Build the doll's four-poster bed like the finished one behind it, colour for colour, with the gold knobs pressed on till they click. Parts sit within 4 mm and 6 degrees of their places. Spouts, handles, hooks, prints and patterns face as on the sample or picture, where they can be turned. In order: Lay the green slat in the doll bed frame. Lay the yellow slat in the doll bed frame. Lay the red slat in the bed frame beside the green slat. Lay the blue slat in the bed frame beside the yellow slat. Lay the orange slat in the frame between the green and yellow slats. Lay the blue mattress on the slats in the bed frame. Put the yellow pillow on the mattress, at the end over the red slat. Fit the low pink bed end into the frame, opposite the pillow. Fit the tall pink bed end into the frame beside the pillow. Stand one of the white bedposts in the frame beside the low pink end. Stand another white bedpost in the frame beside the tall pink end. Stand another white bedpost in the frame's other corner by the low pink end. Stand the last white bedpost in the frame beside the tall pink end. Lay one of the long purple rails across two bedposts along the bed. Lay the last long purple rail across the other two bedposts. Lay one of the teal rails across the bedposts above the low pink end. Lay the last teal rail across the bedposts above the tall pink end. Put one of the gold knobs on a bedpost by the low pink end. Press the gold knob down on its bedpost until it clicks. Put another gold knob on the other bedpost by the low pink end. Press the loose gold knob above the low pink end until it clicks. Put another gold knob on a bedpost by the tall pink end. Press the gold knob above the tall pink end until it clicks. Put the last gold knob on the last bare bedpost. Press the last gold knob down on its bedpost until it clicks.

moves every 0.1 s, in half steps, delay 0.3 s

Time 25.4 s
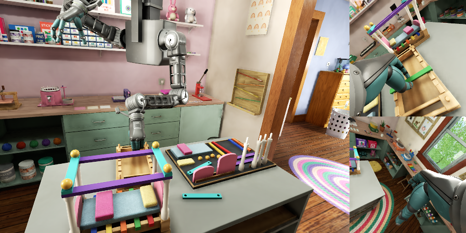C520 R382499463500600501445501417096t515488623i521606624m504606625r487607622e338459554 L458610423498600500470500595003t515467623i516441624m506456565r490458557e504568522

L500506500
L500506502
hold
Li501504499
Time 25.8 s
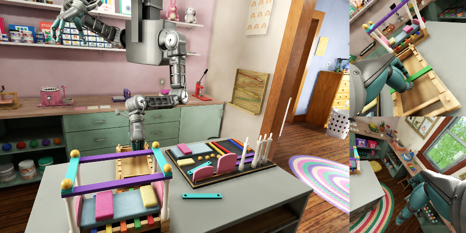C520 R382499463500600501445501417096t515488623i521606624m504606625r487607622e338459554 L458611423498600500470500595003t515466623i516441624m506456565r490458557e504568523

L500500500
hold
Li500504499
Lt500499500i500502500
L500498500t500499500i500499500
Lt500502500i500498500
Lt500502500i500498500
L500490500t500502500
L500474500t500503500i500498500m500500502r500501502
